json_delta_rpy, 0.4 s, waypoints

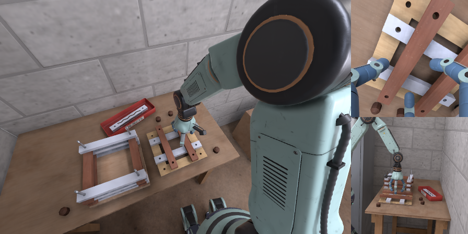R 378 82 83, 1 0 -100, -16 99 0, 71, tips 0 -44 147, 37 22 146, -38 22 147. Base. Head -13 53. Camera 47 194 682, 59 -13 -80, -22 -98 0

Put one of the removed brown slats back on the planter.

{"arm": {"position": {"x": 0.0, "y": 0.1, "z": -31.7}, "grip": 0.27, "thumb": {"thumb_x": 0.0, "thumb_y": 16.5, "thumb_z": 0.0}, "index": {"index_x": -13.7, "index_y": -8.2, "index_z": 0.0}, "middle": {"middle_x": 13.0, "middle_y": -7.6, "middle_z": 0.0}}}
